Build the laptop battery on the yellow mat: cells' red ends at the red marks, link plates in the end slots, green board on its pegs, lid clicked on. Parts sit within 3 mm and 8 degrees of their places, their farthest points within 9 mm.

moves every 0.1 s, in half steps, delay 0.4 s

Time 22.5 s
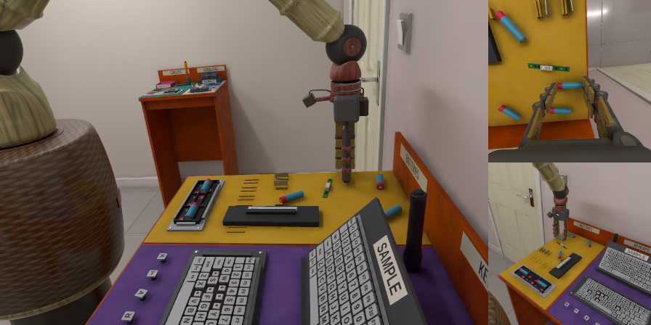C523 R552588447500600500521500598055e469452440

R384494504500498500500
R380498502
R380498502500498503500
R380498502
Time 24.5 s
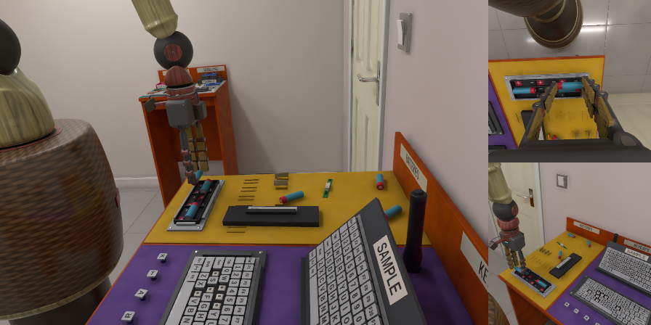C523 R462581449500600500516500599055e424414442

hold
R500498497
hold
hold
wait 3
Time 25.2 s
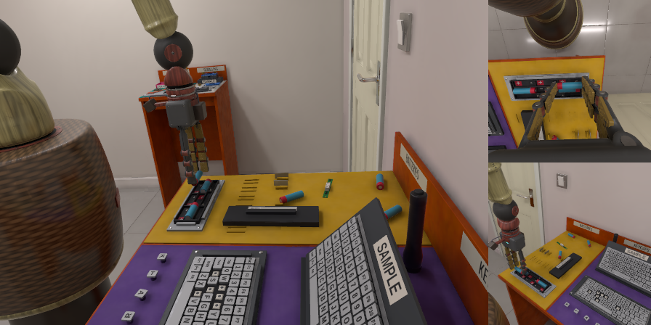C523 R462582449500600500516500599055e425414442

hold
R499500498
R499506498500502500500
R499516498
R499522498500500500510
R499518498500500500506
R499510498
hold
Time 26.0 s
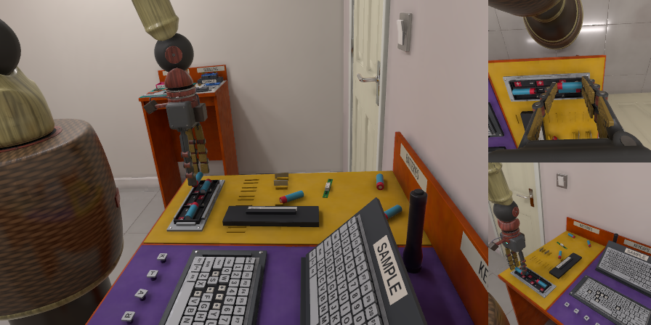C523 R462583449500600500516500599055e425415442

hold
hold
hold
hold
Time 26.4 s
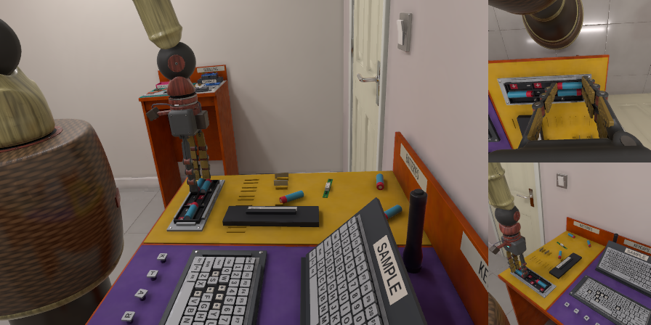C523 R462587449499600500516500599057e429418443

hold
hold
hold
R499490498
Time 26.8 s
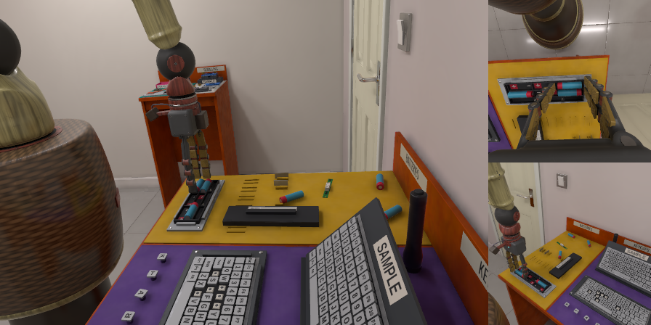C523 R462587449500600500516500599065e429418443

R503482498502500499505
R519468496
R542460494499502498500
R576468489499504498500
R601484485500504500500
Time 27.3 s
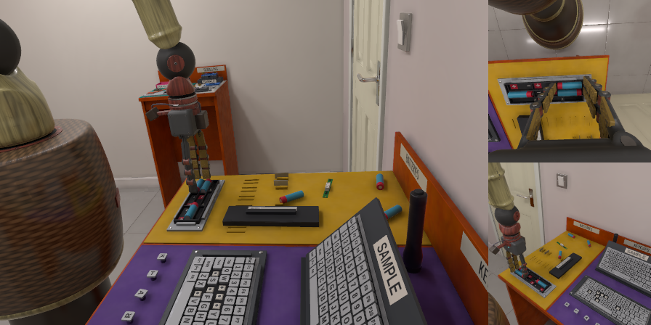C523 R462586449499600500516500599061e428418443

R615494485500504500500
R615496485499506498500
R613496484499506496500
R614494486499504496500
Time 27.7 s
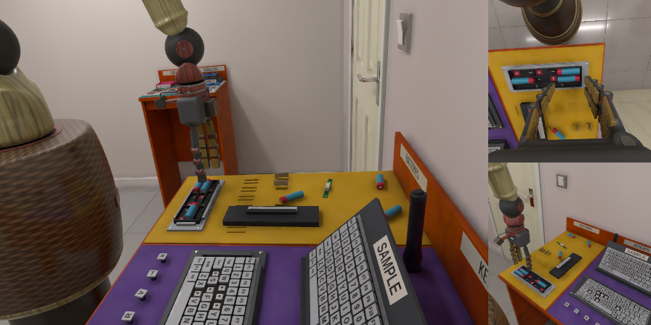C523 R471580448501600500518500598066e428415441

R614496486499504496500
R615496485499504496500
R615496485499504496500
R615496485499506496500
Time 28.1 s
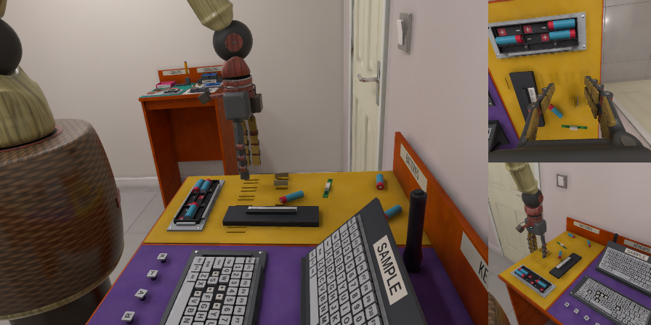C523 R497580444501600500522500598066e439422439

R614496486
R614496486500504497500
R609496487499504496500
R602498487499504496500
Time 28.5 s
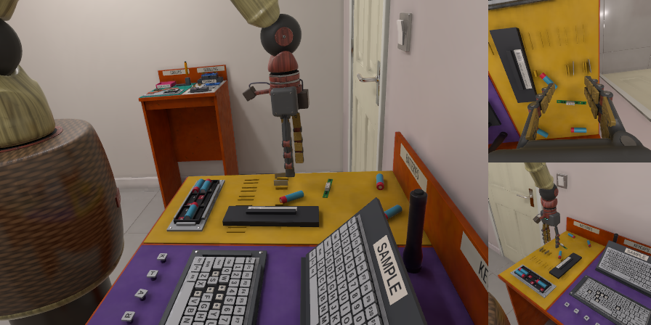C523 R523579441502600499524500597066e452431438

R589498489499504496500
R574502493499504496500
R554508495
R535512497
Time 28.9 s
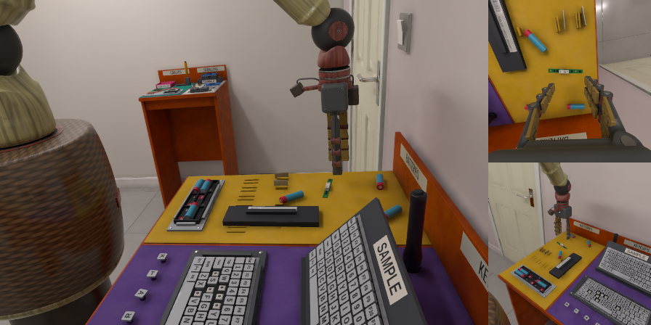C523 R548580438503600499528500596066e464443436

R518508497
R506504498
hold
hold
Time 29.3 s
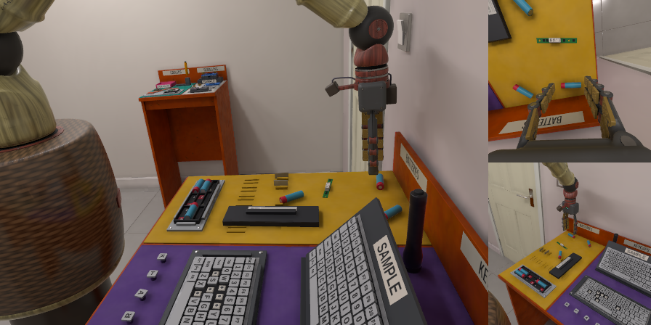C523 R565581436504600499530500595066e472456435

R498496501
R498496501500502500500
hold
hold
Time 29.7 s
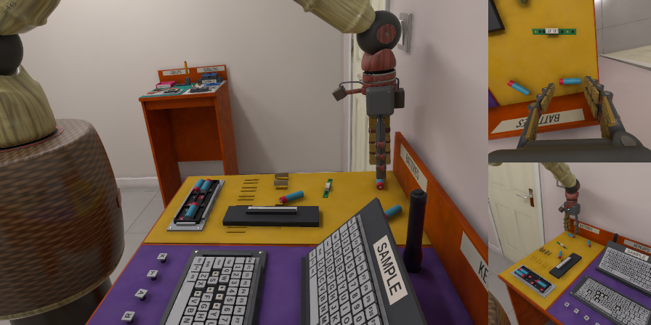C523 R568583436505600499530500595066e474459435

hold
hold
R496496501
hold
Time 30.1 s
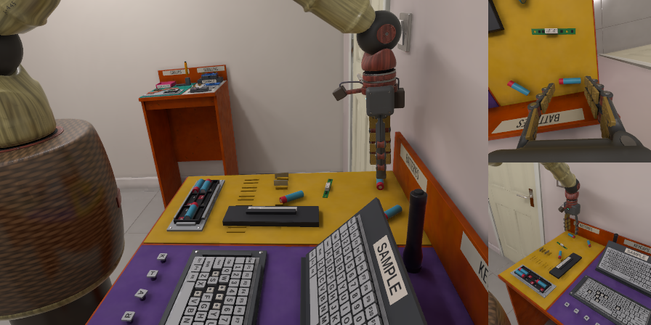C523 R568583436505600499531500595066e474459435

R497496502
R497496502
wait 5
R497502500
R497512500
R497524500
R498528501500500500482
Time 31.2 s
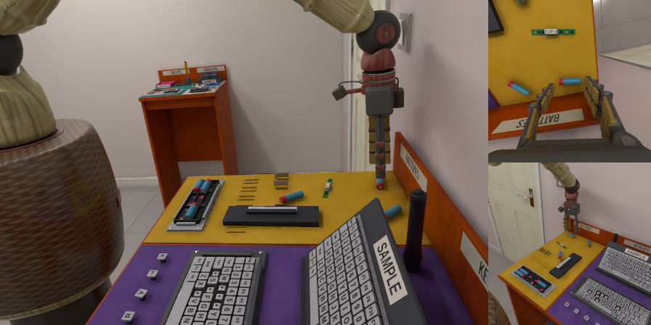C523 R568583436505600499531500595066e474459435

R498518501
R498506501
hold
hold
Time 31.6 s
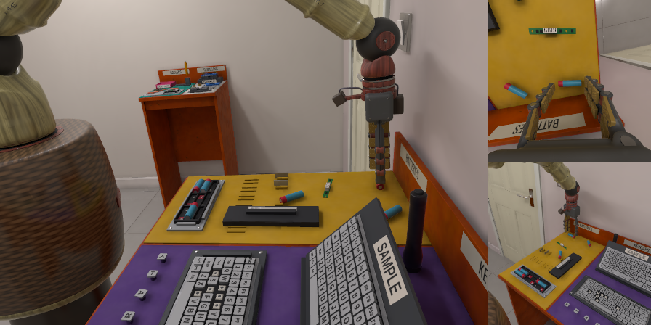C523 R568587436504600499531500595066e474461435

hold
hold
hold
hold
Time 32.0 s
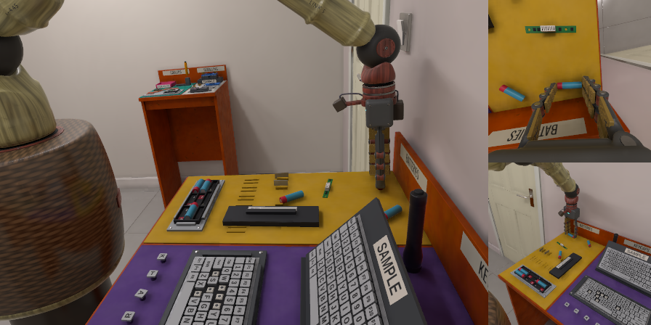C523 R568589436504600499531500595056e475463435

R497488500499500498504
R494478499
R487458499
R472446499501498502500
R440448492
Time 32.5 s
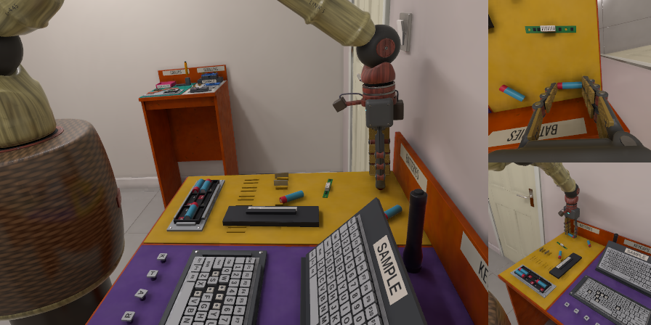C523 R568589436504600499531500595055e475463435

R405464485500496503500
R383482482500496503500
R375492482500496503500
R371498483501494504500
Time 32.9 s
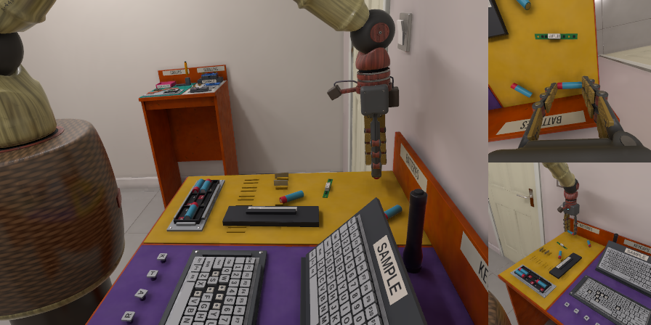C523 R564581436505600499530500595055e472456435

R370498482501494504500
R369498480501496504500
R369498480501496504500
R370498482501494504500
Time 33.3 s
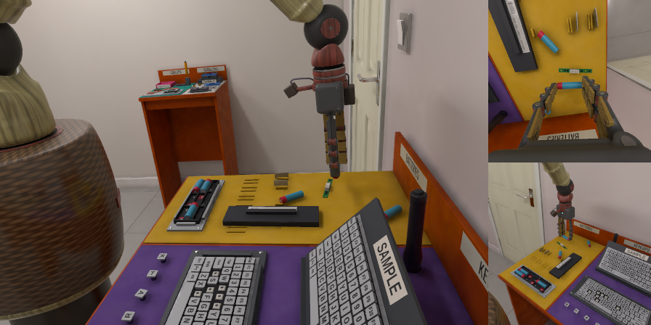C523 R539578432505600499527500596055e459438433

R371498480500494503500
R371498480500494503500
R373498482499496506500
R375498482499496506500
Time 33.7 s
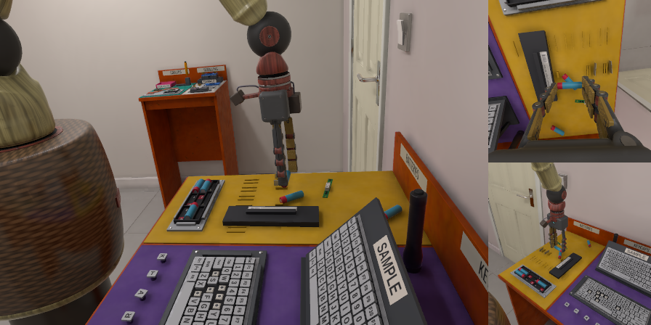C523 R510578427503600500524499597055e446426431

R383500482500496503500
R397502484500496503500
R413504487500496503500
R438510491
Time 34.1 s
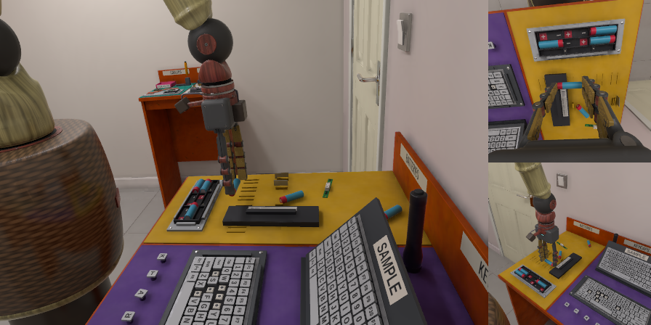C523 R482578423502600500520500598055e432417428

R458514494500498503500
R475510496
R488506497
hold
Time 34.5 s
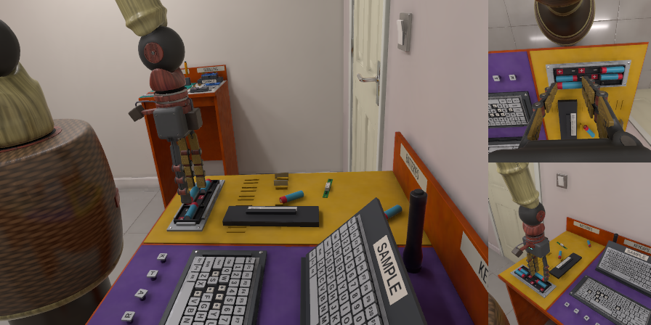C523 R461579420501600500517500599055e422413426

R497498500
hold
hold
hold
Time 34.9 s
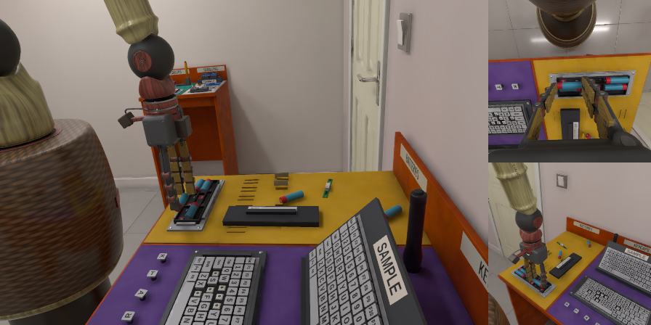C523 R457581420500600500516500599055e422413425

hold
R500498500
hold
hold
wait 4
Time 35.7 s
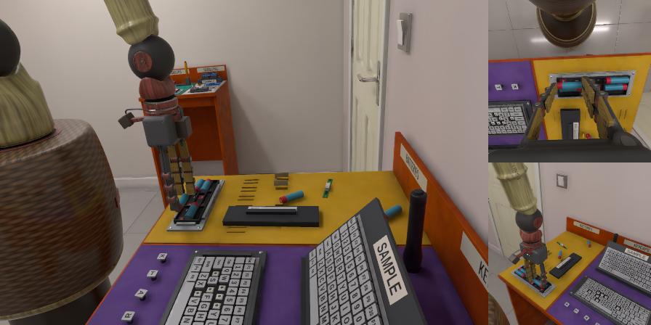C523 R457581420500600500516500599055e422414425

R498502501
R498508501
R498516501
R498520501500502500510
R498518501500502500506
R497510500
R497504500
hold
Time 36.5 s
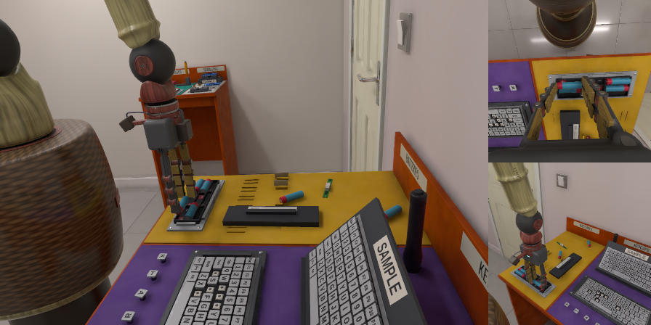C523 R457584420500600500516500599055e424415425

hold
hold
hold
hold
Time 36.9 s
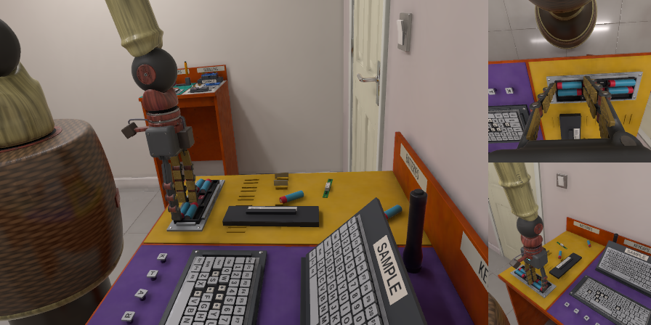C523 R457587420500600500517500599065e426418425

R498490501
R503480500500496500505
R522468496500484500500
R547462490500468503500
R584470486499446506500
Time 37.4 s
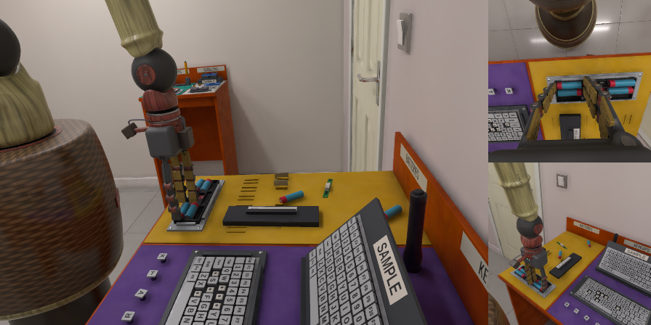C523 R457587420500600500517500599061e427418425

R611484483499428506500
R625494480498420507500
R626496479498418507500
R626496479496418505500
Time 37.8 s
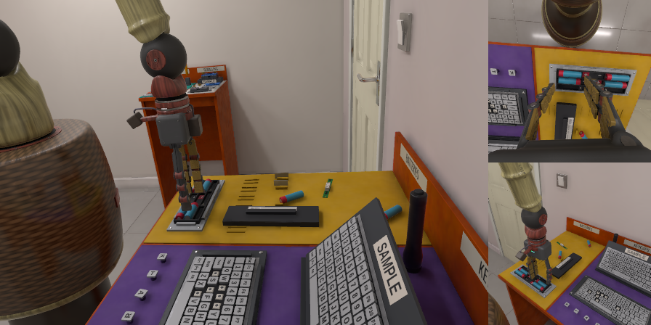C523 R464580419498600500499500600066e425415425

R626496479494418502500
R625496480493416500500
R625494480493416500500
R627494481492416499500
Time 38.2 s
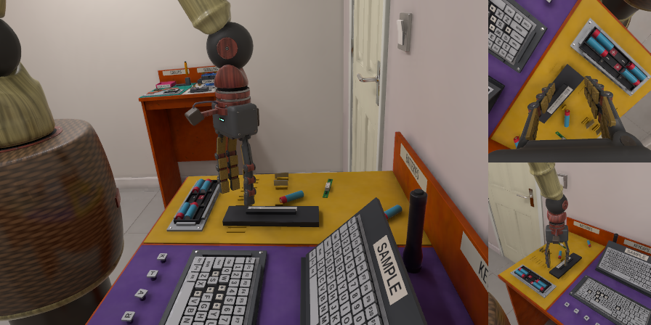C523 R492580414493600497442499582066e438421424

R627496481492418499500
R623496482492420499500
R616496482492424496500
R601496485494434495500
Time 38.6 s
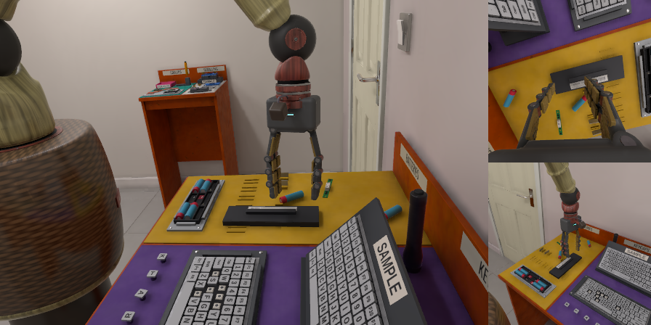C523 R520580409495599489405499531066e452431425

R583500488495444494500
R560506491495458494500
R540512493496472495500
R522510496498484497500
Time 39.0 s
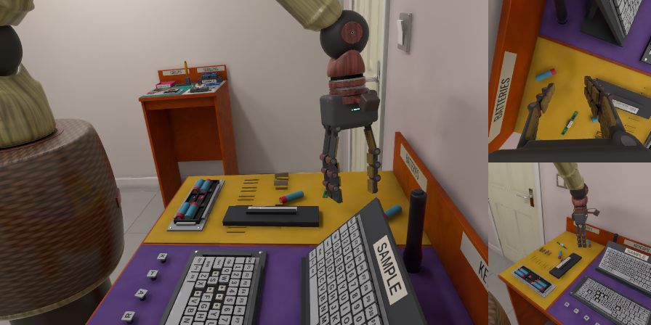C523 R547580405503599484404498473066e463442425

R509504498
R501498502500498497500
hold
hold
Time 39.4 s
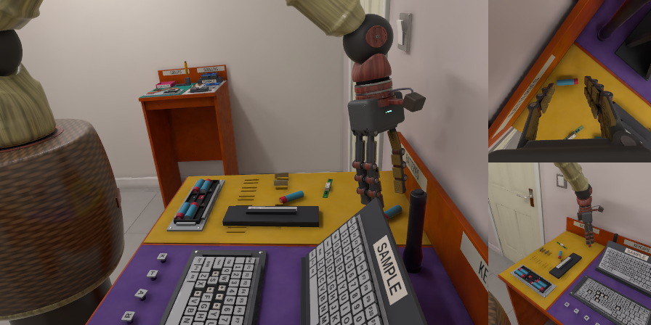C523 R560583403509598483415499447066e468450424

hold
hold
hold
hold
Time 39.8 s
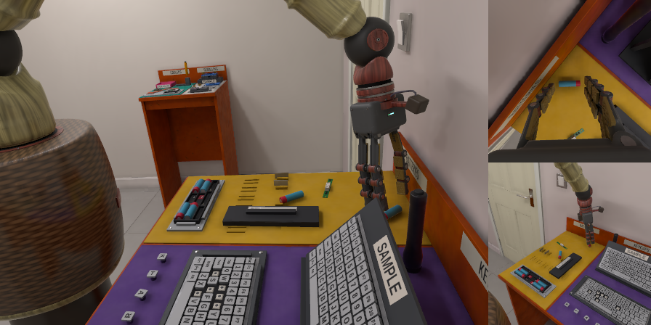C523 R561583403511598484416500445066e469451423

hold
hold
R497494502
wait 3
R497500502
R497506502
R497516502
R498522501
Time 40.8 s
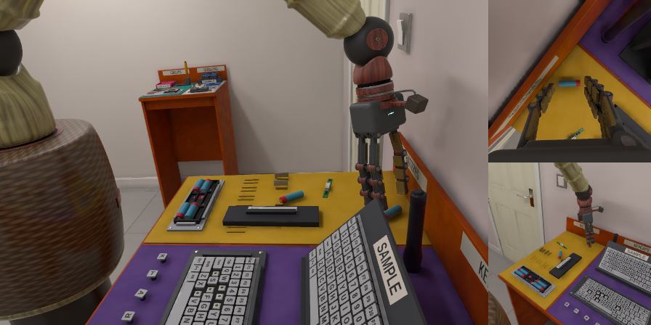C523 R560583403511598484416500446066e469451423

R498518501
R497510500500502500482
R496502501
hold
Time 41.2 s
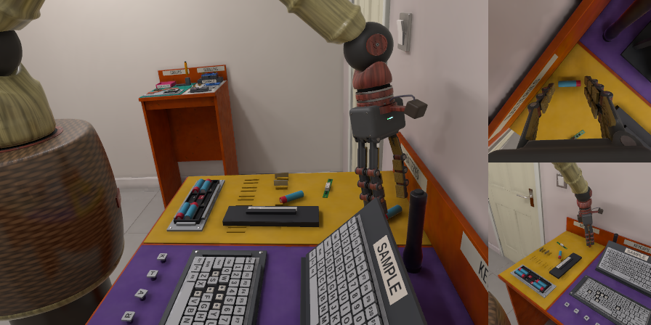C523 R560586404511598484416500446066e469452424

hold
hold
hold
hold
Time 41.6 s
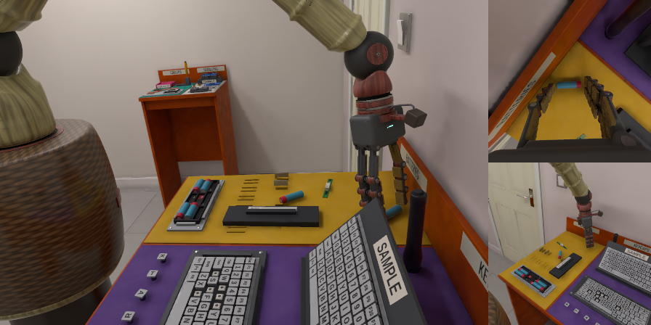C523 R560589403510598484416500446065e470455423

hold
R498490501
R497480502
R491458504500504500500
R479442505500512500500
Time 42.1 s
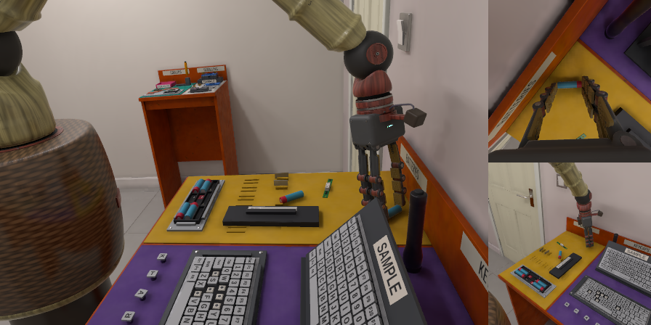C523 R560589404511598484416500446055e470455423

R452446516503530500500
R422464525504550502500
R399482532507566502500
R389492535507574502500
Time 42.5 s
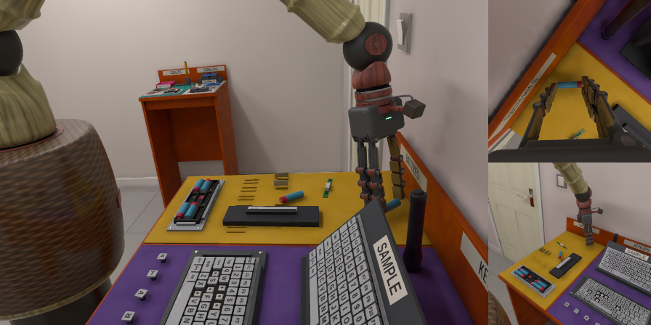C523 R559583404510598483414500448055e469452424

R384500535507578502500
R384500535508580501500
R384498535510578500500
R383498536510578500500
